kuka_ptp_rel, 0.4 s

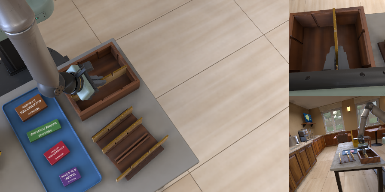R joints -11 42 -4 123 82 46 22, 448 208 62, -1 68 -73, 100 2 0, 4. Torso joints 537. Camera 901 31 1148, -28 23 -93, 54 84 5

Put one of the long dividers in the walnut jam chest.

PTP_REL {A1 0.30, A2 1.63, A3 0.35, A4 -0.47, A5 1.08, A6 -0.32, A7 -1.57}
GRIP(0.3)
